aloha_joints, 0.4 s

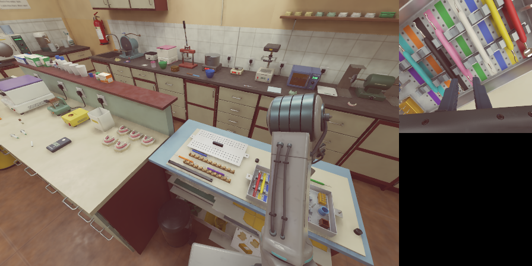R joints -8 38 -40 111 35 44 -8, 499 -182 78, 0 0 -100, 70 71 0, 23. Torso joints 553. Base. Camera 8 166 724, 75 14 -64, 18 -98 0
[-0.136, 0.669, -0.690, 1.931, 0.615, 0.764, -0.134, 0.21, 0.553, 0.000, 0.000, 0.000]

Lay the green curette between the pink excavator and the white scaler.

[-0.037, 0.844, -0.797, 1.677, 0.723, 0.936, 0.319, 0.21, 0.553, 0.000, 0.000, -0.001]
